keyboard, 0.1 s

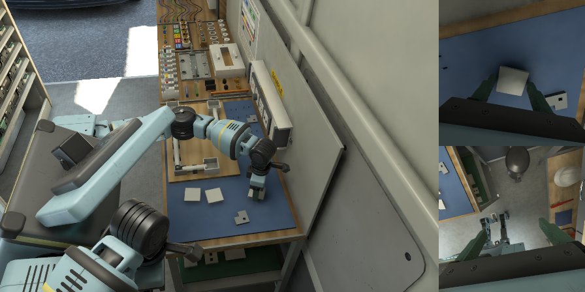R -123 670 267, 0 100 0, 14 0 -99, 110. L 146 976 714, 0 100 0, -27 0 -96, 67. Base. Camera 1009, 0 72 69, 100 -1 0

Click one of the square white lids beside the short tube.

-
